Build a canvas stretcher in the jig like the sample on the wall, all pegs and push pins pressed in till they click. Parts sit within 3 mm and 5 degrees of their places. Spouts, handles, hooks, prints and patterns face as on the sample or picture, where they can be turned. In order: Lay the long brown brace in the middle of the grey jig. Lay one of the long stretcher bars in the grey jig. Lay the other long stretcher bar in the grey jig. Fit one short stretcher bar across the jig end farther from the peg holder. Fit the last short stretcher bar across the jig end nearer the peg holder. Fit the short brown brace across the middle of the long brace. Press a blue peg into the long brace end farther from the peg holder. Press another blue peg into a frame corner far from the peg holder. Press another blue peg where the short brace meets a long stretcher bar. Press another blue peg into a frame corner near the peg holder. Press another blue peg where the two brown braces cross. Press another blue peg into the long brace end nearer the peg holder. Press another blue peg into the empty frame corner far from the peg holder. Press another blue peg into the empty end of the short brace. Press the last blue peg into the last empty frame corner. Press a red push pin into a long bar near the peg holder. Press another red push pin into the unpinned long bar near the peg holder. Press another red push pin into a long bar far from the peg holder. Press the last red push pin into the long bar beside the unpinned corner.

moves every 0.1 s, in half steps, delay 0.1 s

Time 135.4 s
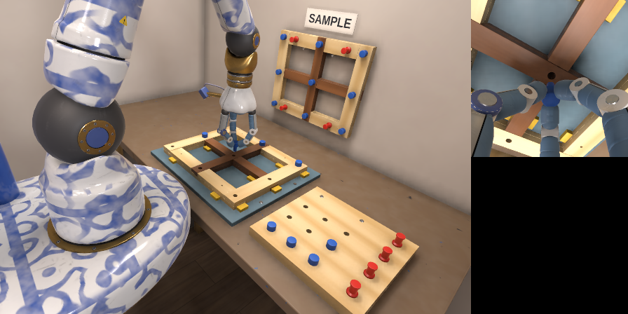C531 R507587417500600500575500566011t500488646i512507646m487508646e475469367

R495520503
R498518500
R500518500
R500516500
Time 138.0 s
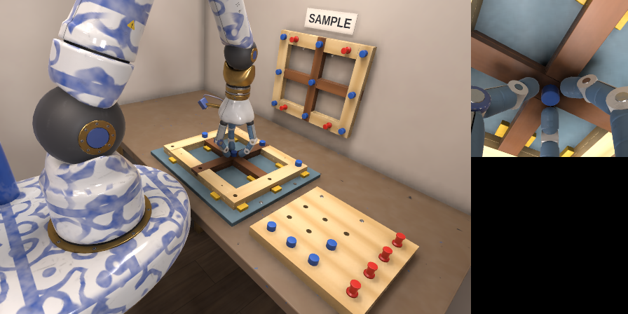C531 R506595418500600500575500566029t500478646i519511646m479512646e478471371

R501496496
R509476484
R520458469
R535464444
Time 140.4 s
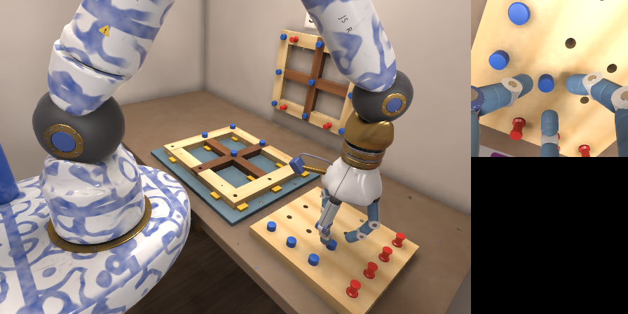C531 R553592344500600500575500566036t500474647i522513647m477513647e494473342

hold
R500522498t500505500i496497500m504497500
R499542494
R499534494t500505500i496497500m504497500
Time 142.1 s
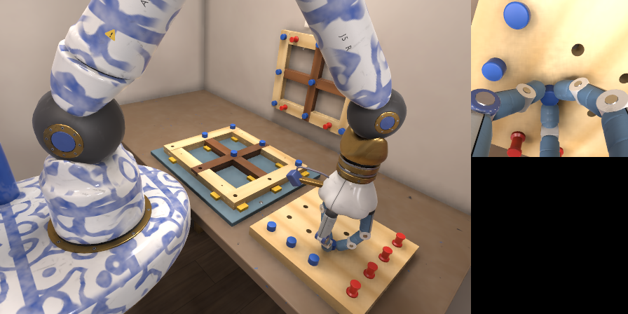C531 R553598343500600500575500566011t500487646i512507646m488508646e497475342

R500480500
R500466500
R499458504
R490450522
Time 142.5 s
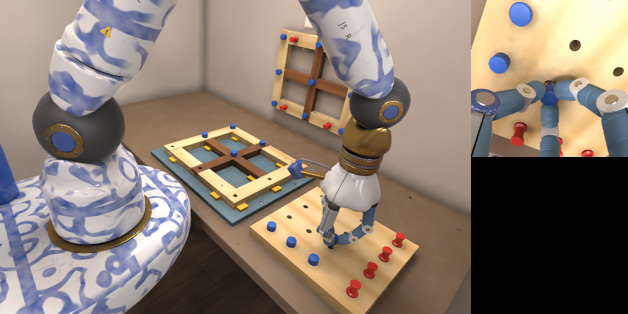C531 R553593343500600500575500566011t500487646i512507646m487508646e495474342

R478452543
R467468568
R461488586
R456498595
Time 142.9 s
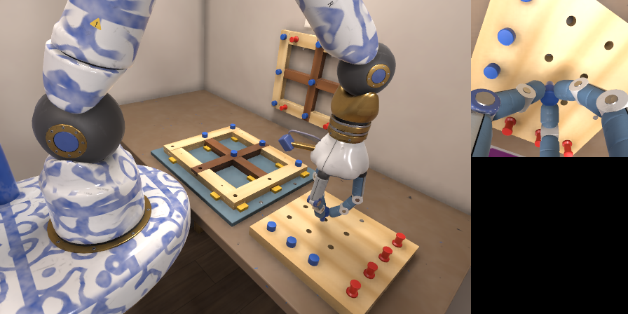C531 R548585353501600500575500566011t500487646i512507646m487508646e487469345

R454500595
R454500593
R454500593
R454500593
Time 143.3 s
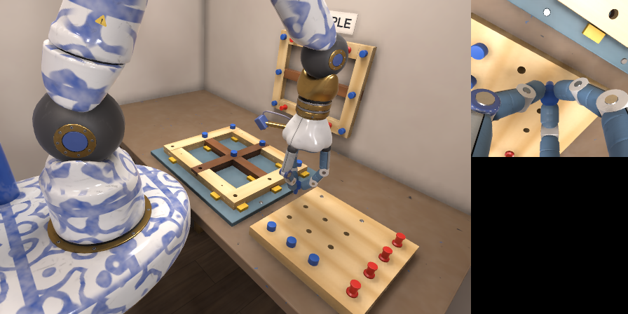C531 R538585373501600500575500566011t500487646i512507646m487508646e482468351

R457502589
R466510572
R476516550
R487512525
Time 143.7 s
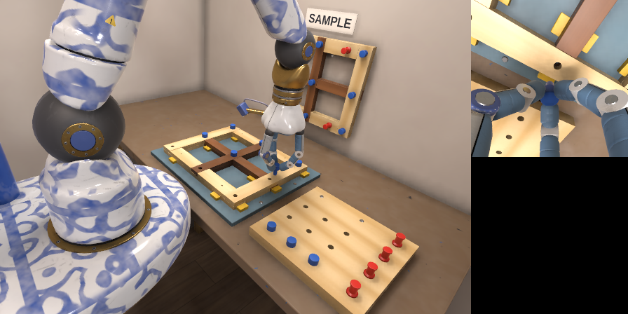C531 R530586390500600500575500566011t500487646i512507646m487508646e480468357

R496504509
hold
hold
R500510498
R498518498
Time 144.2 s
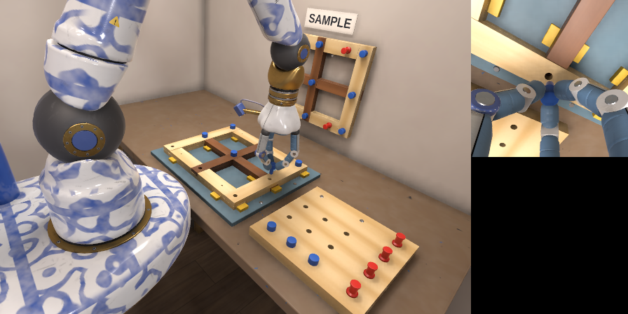C531 R529587392500600500575500566011t500487646i512507646m487508646e481468358

R498522498t500516491i479490487m520487487
R500518500
R500516500
R500514500
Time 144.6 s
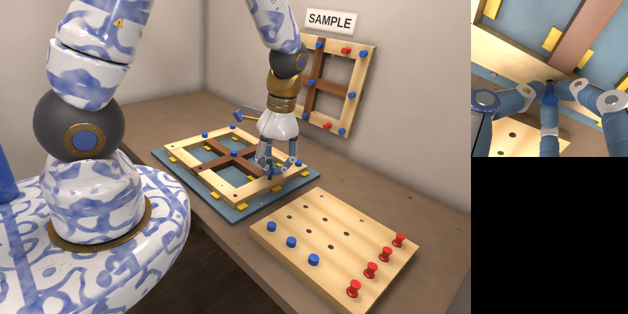C531 R529591392500600500575500566011t500487646i511507646m487507646e483470360

hold
R500506500
hold
hold
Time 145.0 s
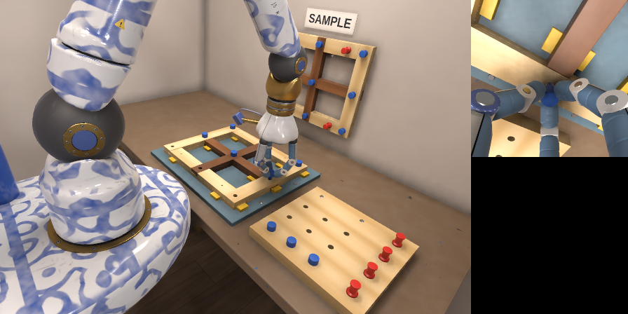C531 R529593392500600500575500566011t500487646i511507646m487507646e484470360

R500512500t500519489i476487483m524485482
R500520500t500528481i466481470m534480469
R500524500t500529479i465480467m536479466
R500526500t500529479i465480468m536479467
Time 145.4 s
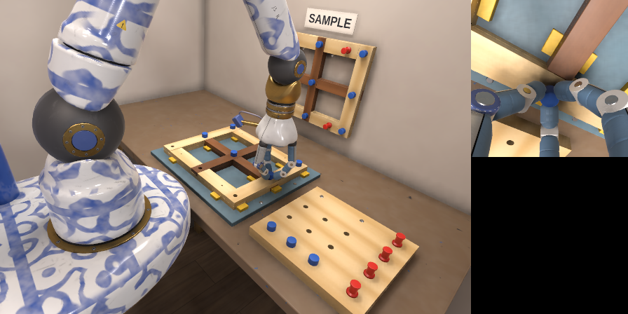C531 R529594392500600500575500566010t500488645i511507645m487507646e485471361

R500524500i465479467
hold
hold
R500512500t500516492i480488487m521488487
R500506500t500501500i499500500m501500500
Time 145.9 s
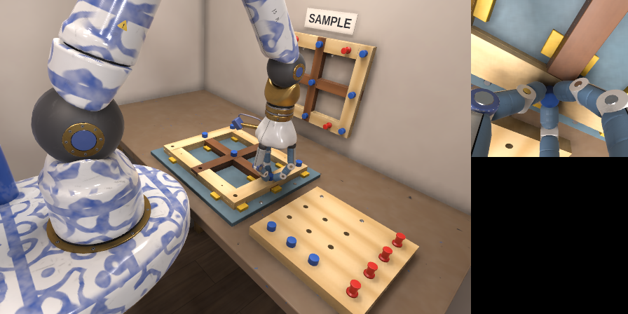C531 R529596392501600500575499566010t500488645i511507645m488507645e486471361

R500502500t500499500i501500500m499500500
R500498500t500499500i501501500m499500500
Rt500499499i501501499m499500499
R500496500t500498499i501501499m499501499
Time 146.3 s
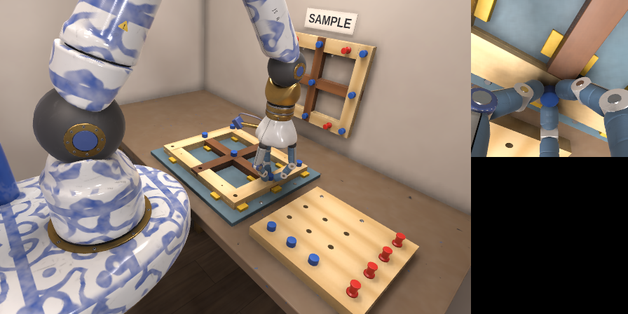C531 R529595392500600500575500566015t500485646i513508646m485508646e485471361

Rt500490500i509505500m493505500
Rt500490501m492505501
Ri507504501m494503501
hold
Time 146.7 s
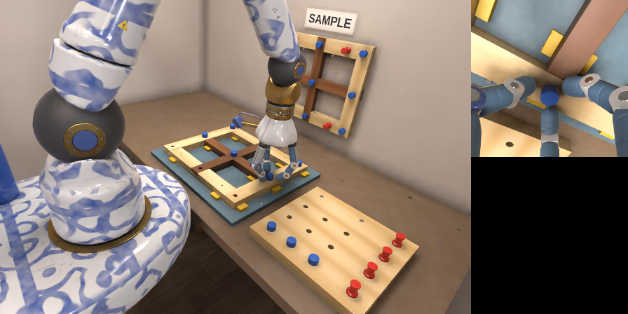C531 R529595392500600500575500566032t500476646i520512646m479512646e485471361

R501496496
R499476486i501500501
R498456470
R496464440
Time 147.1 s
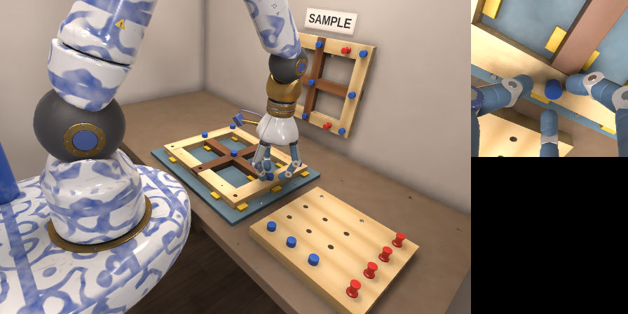C531 R529592391500600500575500566035t500474646i523513646m478513646e484470360

R494484413
R494498401
R494500401
R494502401
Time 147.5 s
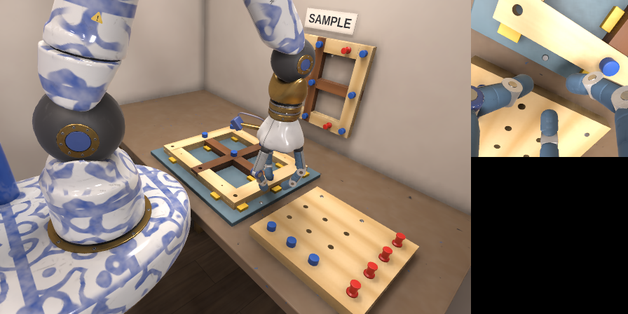C531 R527588373500600501575499566035t500474646i523513647m478513646e477466352

R493506406
R495514426
R496520452
R499516476
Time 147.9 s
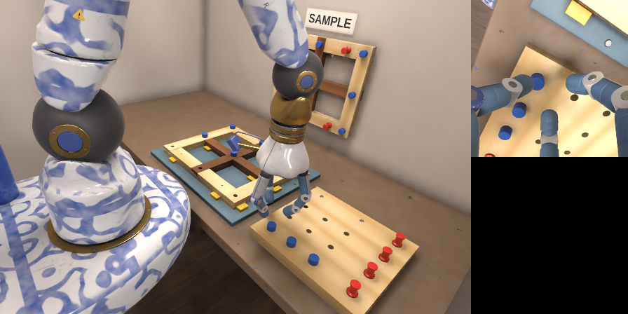C531 R526590355500600501575499566035t500474646i523513647m478513646e475465346

hold
hold
hold
R498522498t500504501i495497500m503498501
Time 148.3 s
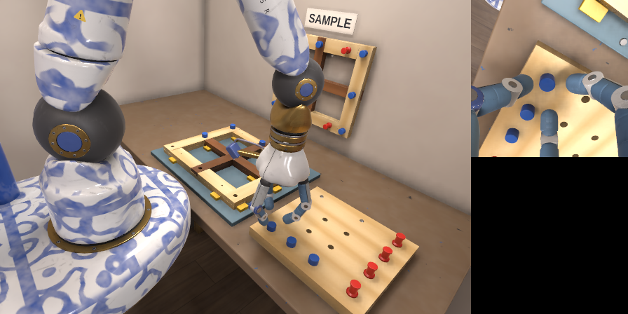C531 R526592353500600500575500566035t500474646i523513647m478513646e476465345

R497540496
R497534496t500505500i495497500m504498500
Rt500506500i495497500m505497500
Rt500506500i495497500m505497500
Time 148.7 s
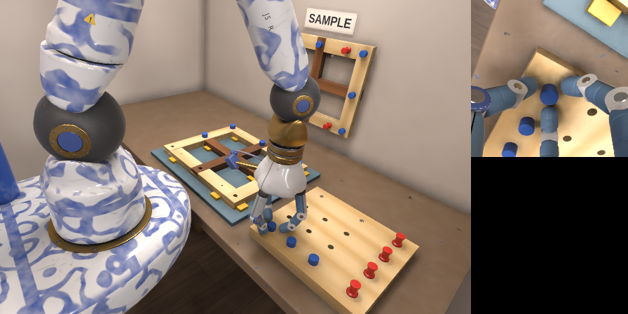C531 R526598353500600500575500566026t500479647i518510647m481511647e481467346

Rt500505500i495497500m505497500
Rt500506500i495497500m505497500
Rt500506500i495497500m505497500
Rt500503498i495497497m505497497
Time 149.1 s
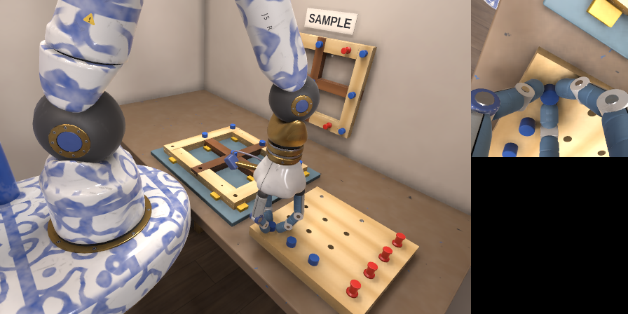C531 R526597353500600500575500566014t500486647i513507648m486508648e481467346

Rt500509495i487492492m513493492
Rt500515491i480488486m520488486
Rt500517490i478488485m522488485
Rm521488486
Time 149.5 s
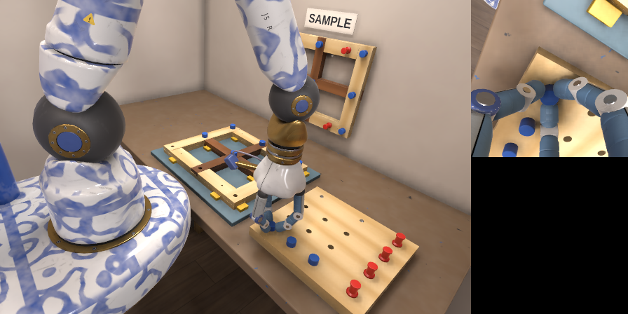C531 R526597353500600500575500566011t500487646i512506646m487507646e481467346

Ri478489486
hold
hold
R502492500
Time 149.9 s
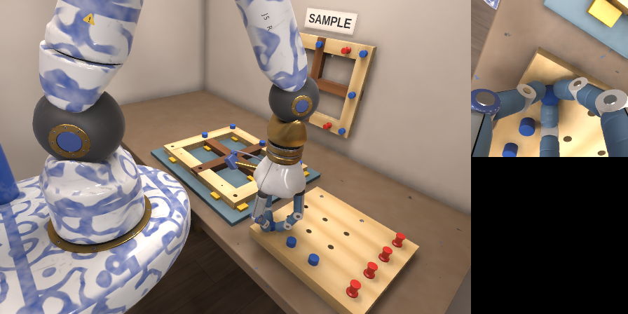C531 R526597353500600500575500566011t500487646i512506646m487508646e481467346

R502482500
R500468500
R497456505
R484450522
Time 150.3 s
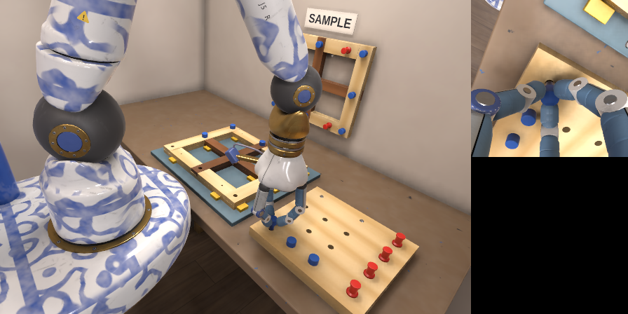C531 R526593353500600500575500566011t500487646i512506646m487508646e478466346

R468450543
R451468567
R437488582
R432500587
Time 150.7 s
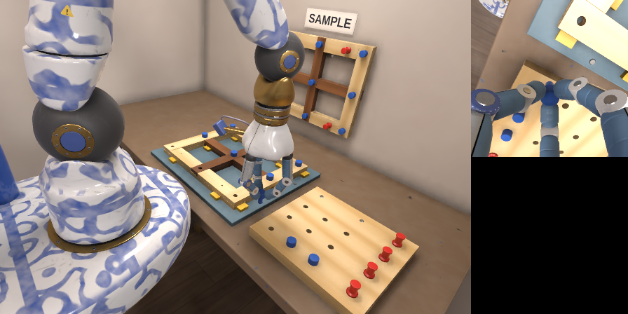C531 R518584363501600500575500566011t500487646i512506646m487508646e466462345

R430500588
R430500588
R430500586
R428502586
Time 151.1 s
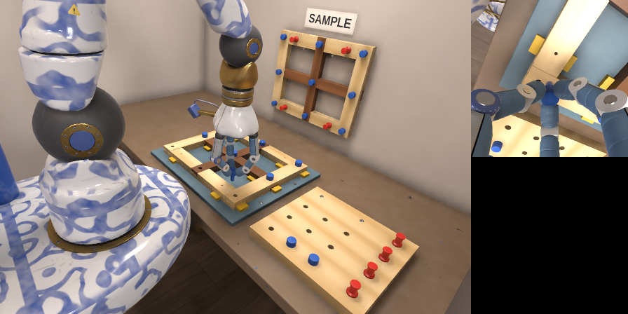C531 R504584382501600500575500566011t500487646i512506646m487508646e461462348

R426502585
R426500585
R426500585i478490485m520487486
R424500585
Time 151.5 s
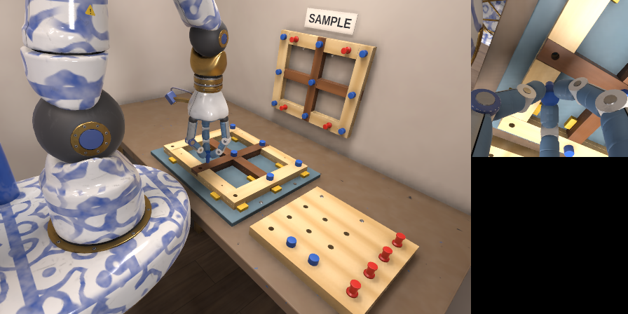C531 R488584399501600500575500566011t500487646i512506646m487508646e459462351

R424502585500500502500
R421502584
R423504581
R438512566e518514547
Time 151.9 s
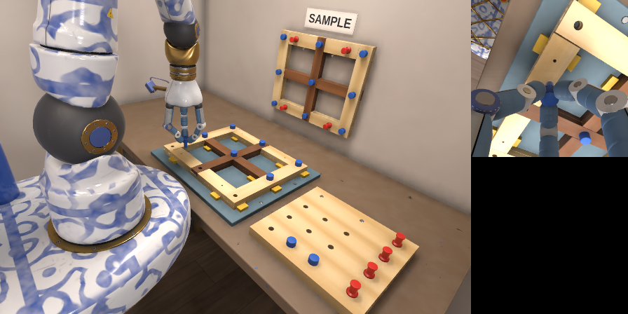C531 R472585416500600499575500566011t500487646i511507646m487507646e461464359

R454518546e519514541
R477514525
hold
R498500500
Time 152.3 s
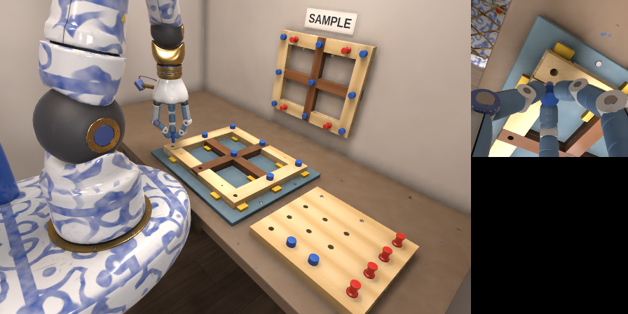C531 R464587425500600499575500566011t500487646i511507646m487507646e464466368

hold
R500500500
R497508507
R494516511
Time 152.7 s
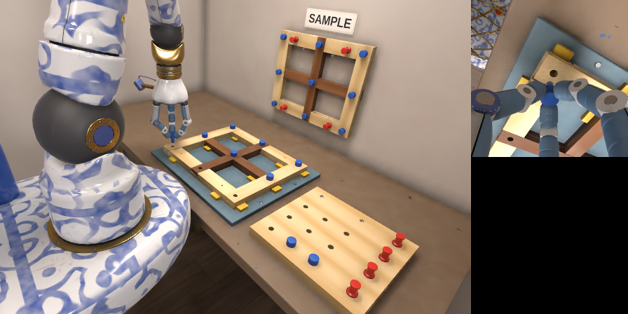C531 R464587425500600500575500566011t500487646i511507646m487507646e464466368

R496520509
R498518502i479489486m522488486
R500518500
R500516500
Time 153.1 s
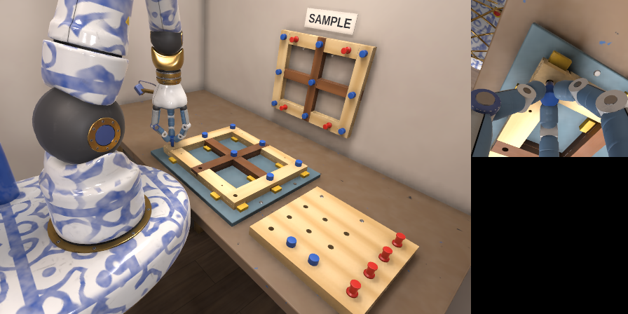C531 R463591426500600500575500566011t500487646i511507646m487507646e466468372

R500510500
hold
hold
hold
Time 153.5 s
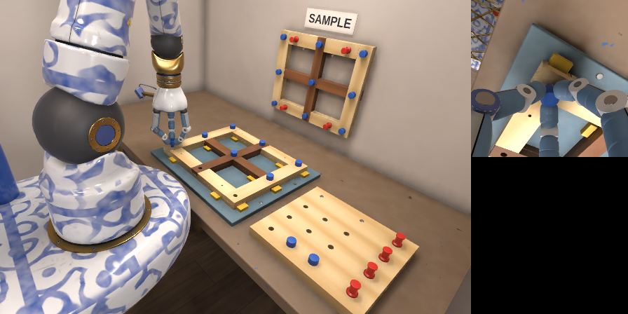C531 R463593426500600500575501566011t500487646i511507646m487507646e466469373

R500510500t500518489i475487482m526486482
R500518500t500528481i465481469m536480468
R500524500t500529480i464480466m537479466
R500526500m537479466
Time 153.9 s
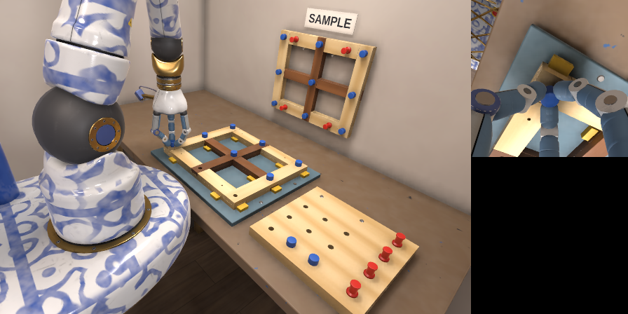C531 R463595426500600500575500566010t500488645i511507646m487507646e467469374

hold
R500518500500500500500
hold
hold
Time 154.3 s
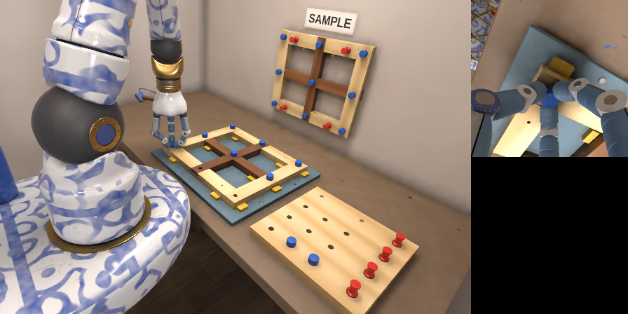C531 R463596426500600500575500566010t500488645i511506645m487507645e467470375

R500512500t500516491i479488486m521488487
R500506502t500499500i499500500m501500500
R500502502i501500500m499500500
R500498500t500499500i501501500m499501500
R500496500t500499500i501501500m499501500
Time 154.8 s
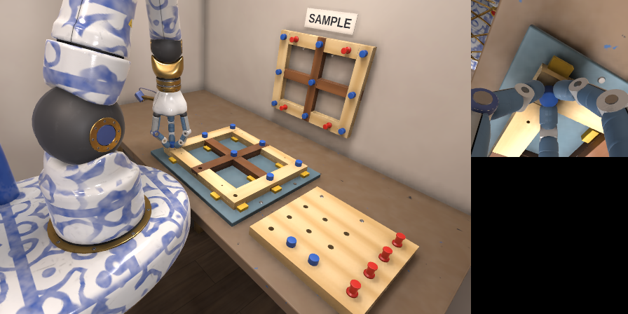C531 R463595426500600500575500566013t500485646i512506646m485507646e467470375

R500494500t500498500i502501500m499501500
R500496500t500491500i508505500m493505500
Rt500491500i509505500m493505500
Rt500493500m495504500
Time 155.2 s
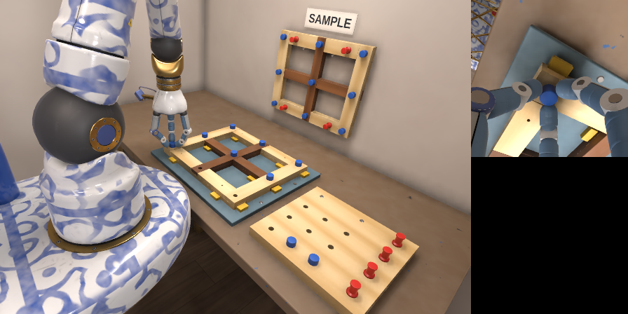C531 R463595426500600500575500566021t500482646i515509646m482509646e467469374

hold
R504496497i502501501
R515476485
R530456469
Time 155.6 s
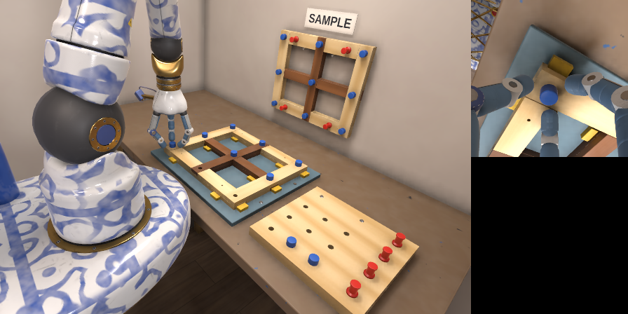C531 R463594426500600500575500566035t500475646i522512646m478513646e467469374

R552464444
R571486426
R579498418
R581500416
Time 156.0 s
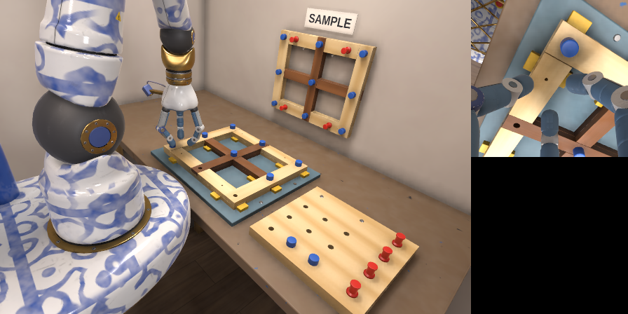C531 R473588416500600500575500566035t500475646i523513647m478513646e464465362

R578500414
R578500414
R578500414
R576500415
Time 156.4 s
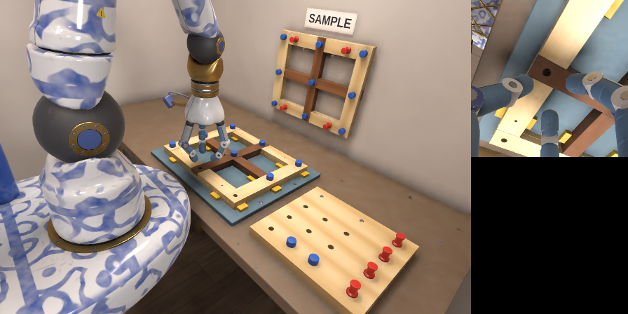C531 R490588398500600501575500566035t500475646i523513647m478513646e463463354

R576500413
R576500411
R576500411
R576500411
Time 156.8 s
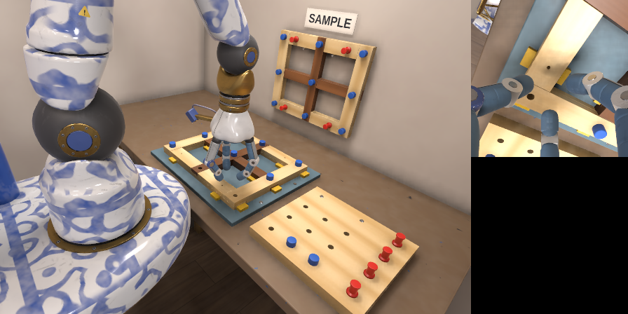C531 R506588380500600501575500566035t500475646i523513647m478513646e465462349

R575500409
R575500409500500500500
R575500409
R570504412
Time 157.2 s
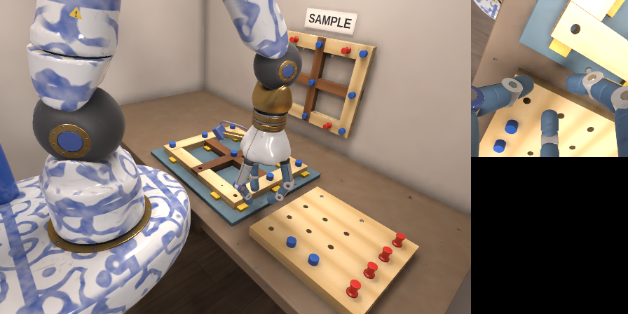C531 R521588361499600501575500566035t500475646i523513647m478513646e471463345

R556514427
R540522447
R523518473
R509508492
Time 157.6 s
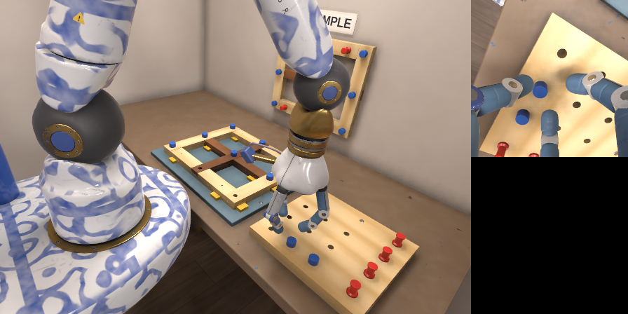C531 R533591346499600501575500566035t500475646i523513647m478513646e480466342

hold
R500500500
R500504498t500501501i497498500m501499501
R501522494t500504501i495497500m503498501
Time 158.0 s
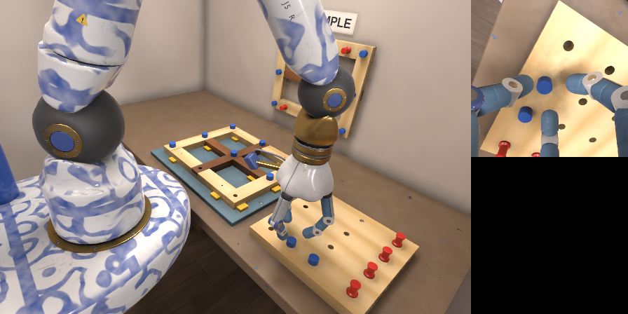C531 R534592345500600500575500566035t500475646i523513647m478513646e482467342

R500538492i495497500m504497500e532514489
R503530493t500506500i495497500m505497500
R502512498t500506500i495497500m505497500
Rt500506500i495497500m505497500
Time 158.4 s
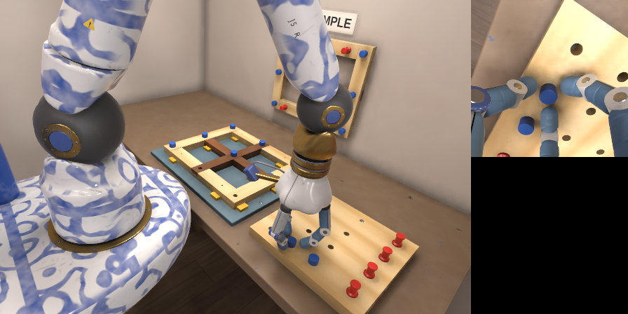C531 R534597343499600500575500566025t500479647i517510647m481511647e486469340

R498500500t500506500i495497500m505497500
Rt500506500i495497500m505497500
Rt500502499i498499499m502499499
Rt500507496i490495494m510494494
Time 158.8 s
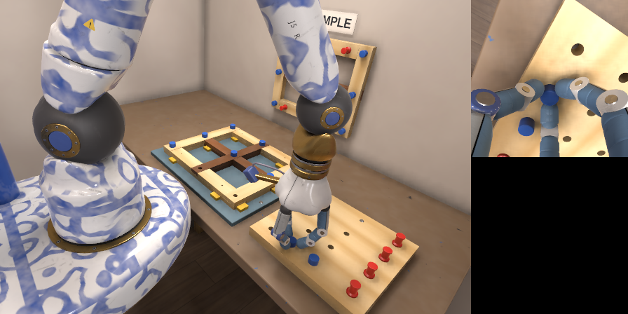C531 R534597343500600500575500566014t500486648i513507648m486509648e486469340

Rt500513493i483490489m517490489
Rt500518490i478487485m522487485
hold
Ri479489486
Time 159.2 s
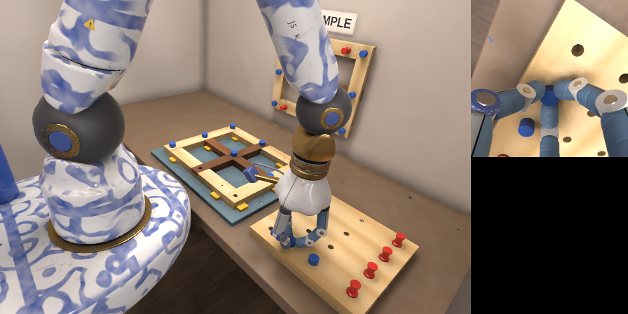C531 R534598343500600500575500566011t500487646i512506646m487508646e487469340

Rt500516491
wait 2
R500492500
R502480500
R500466500
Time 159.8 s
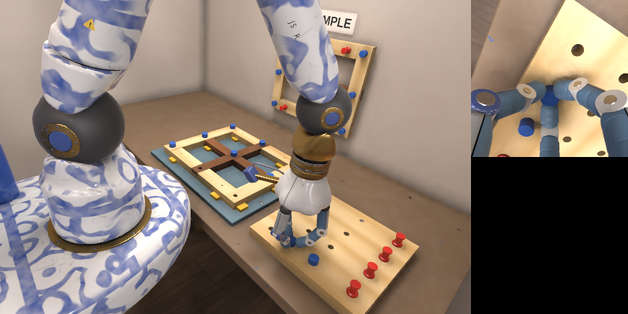C531 R534597343500600500575500566011t500487646i511506646m487508646e486469340

R496456503
R484450524
R467452548
R447468572
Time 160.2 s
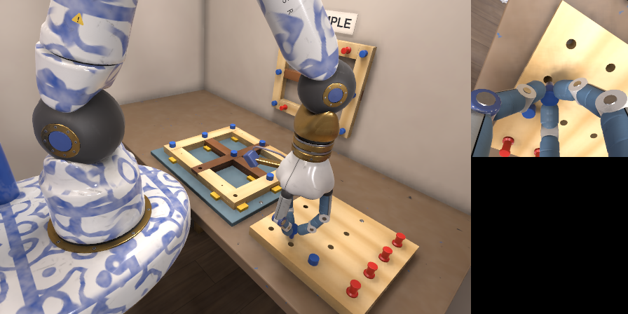C531 R533589345500600500575500566011t500487646i511506646m487508646e478466341

R436488587
R431498592
R429500592500500500500
R425500591
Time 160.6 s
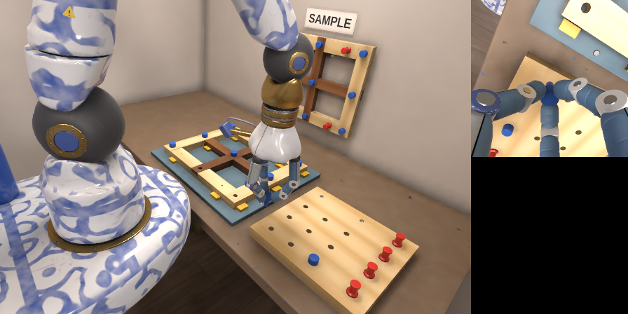C531 R521584362500600500575500566011t500487646i511506646m487508646e467463345

R424500587
R424500587
R422502588
R420502586
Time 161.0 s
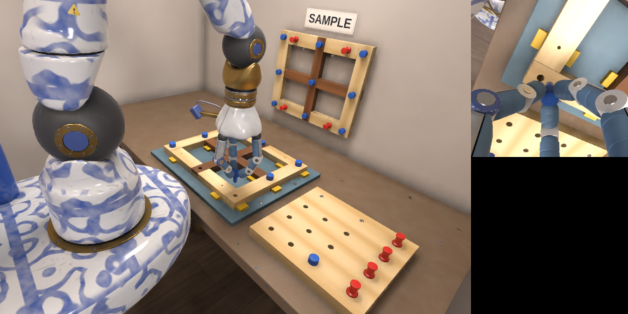C531 R505584380501600499575500566011t500487646i511506646m487508646e461462348

R421504582
R434510567
R451516549
R475514528
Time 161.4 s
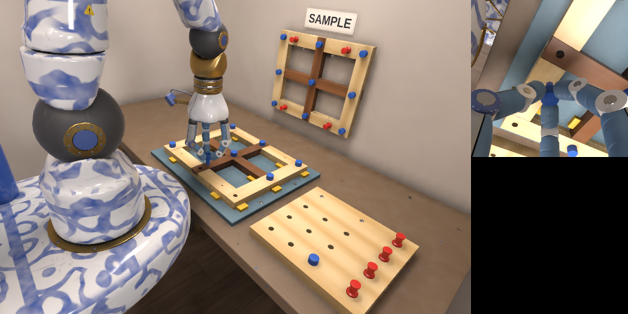C531 R489585397501600499575500566011t500487646i511506646m487508646e460462351

R490506512
hold
hold
R500510500
